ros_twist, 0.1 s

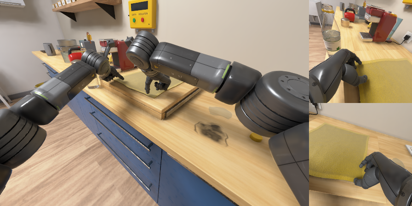R 699 -35 76, 31 21 -93, 57 -82 0, 24, tips 15 20 125, 15 74 126, 6 44 75, -10 40 66, -22 39 60. L 868 148 75, 55 -51 -66, -68 -73 0, 24, tips 15 -20 124, 15 -74 125, 6 -43 74, -10 -40 66, -21 -39 60. Head -4 16. Camera 233 -6 296, 85 -7 -53, -7 -100 2

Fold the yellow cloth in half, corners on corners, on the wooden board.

right_twist: {linear: {x: -0.004, y: 0.000, z: -0.030}, angular: {x: 0.00, y: 0.00, z: 0.00}}
right_gripper: {position: 0.024}
right_thumb: {thumb_x: 0.000, thumb_y: 0.000, thumb_z: 0.000}
right_index: {index_x: 0.000, index_y: 0.000, index_z: 0.000}
right_middle: {middle_x: 0.000, middle_y: 0.000, middle_z: 0.000}
right_ring: {ring_x: 0.000, ring_y: 0.000, ring_z: 0.000}
right_little: {little_x: 0.000, little_y: 0.000, little_z: 0.000}
left_twist: {linear: {x: 0.014, y: -0.003, z: -0.022}, angular: {x: 0.00, y: 0.00, z: 0.00}}
left_gripper: {position: 0.024}
left_thumb: {thumb_x: 0.000, thumb_y: 0.000, thumb_z: 0.000}
left_index: {index_x: 0.000, index_y: 0.000, index_z: 0.000}
left_middle: {middle_x: 0.000, middle_y: 0.000, middle_z: 0.000}
left_ring: {ring_x: 0.000, ring_y: 0.000, ring_z: 0.000}
left_little: {little_x: 0.000, little_y: 0.000, little_z: 0.000}
head: {pan: 0.00, tilt: 0.00}
